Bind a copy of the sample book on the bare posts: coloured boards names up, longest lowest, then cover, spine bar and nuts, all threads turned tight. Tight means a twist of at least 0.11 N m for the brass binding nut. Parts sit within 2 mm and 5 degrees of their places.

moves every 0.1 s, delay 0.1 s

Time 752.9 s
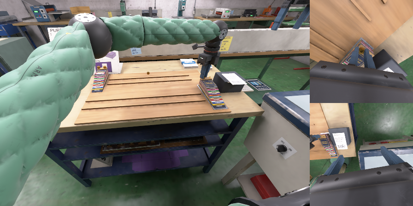C540 R637526397500600500597500522110e669500277 L563583397500600500589500546017e447522345

L500499498500552500500e509515503
L500499499500551500500
L500498499500552500500e509514502
L499498498500551500500
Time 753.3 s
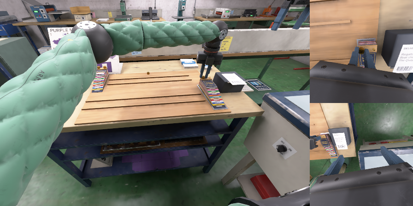C540 R637526397500600500597500522110e669500277 L563583397500600500595500470017e446526346

L499498498500552500500e508513502
L499498499500551500500
L499498499500553500500e508511501
L499498498500551500500
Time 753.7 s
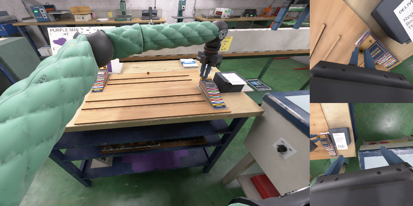C540 R637526397500600500597500522110e669500277 L563583397500600500555500416017e446530347

L499498498500551500500
L500498499500549500500e510511501
L500498499500539500500
L499498499500528500500
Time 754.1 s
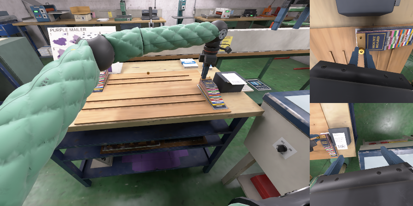C540 R637526397500600500597500522110e669500277 L563583397500600500473500404017e446532347

L499498498500522500500
L499498498500521500500e509505500
L499498498500520500500
L499498498500520500500
